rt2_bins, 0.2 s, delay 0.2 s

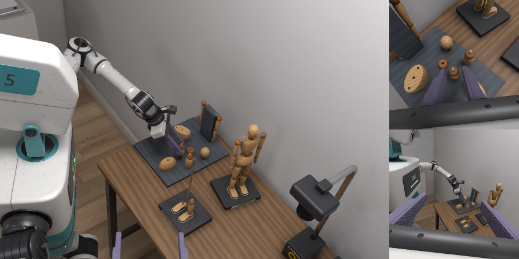R 335 -264 444, 6 98 -21, 100 -6 -3, 128. L 497 314 77, 55 -10 -83, -17 -99 0, 38. Base. Camera 270 -758 1346, 17 67 -73, 99 -13 11

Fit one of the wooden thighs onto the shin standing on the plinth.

0 128 128 128 128 128 128 0 128 128 127 128 128 128 186 128 128 128
